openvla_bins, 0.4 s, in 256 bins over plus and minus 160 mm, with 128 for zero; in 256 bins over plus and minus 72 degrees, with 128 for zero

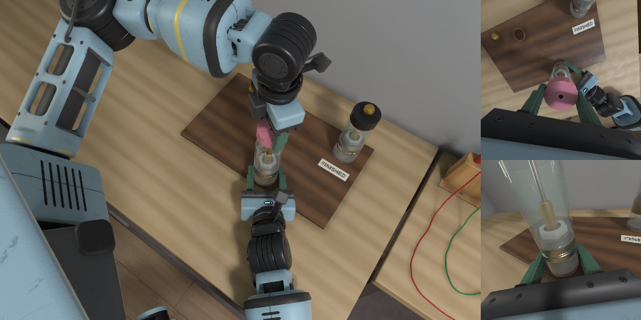R 59 27 817, 1 -73 68, 100 1 0, 57. L 59 -55 665, -1 46 89, 34 83 -43, 57. Base. Camera 774, 1 -46 -89

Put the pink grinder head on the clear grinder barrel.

128 128 128 128 128 128 107 128 132 135 128 128 128 99 128 128 128
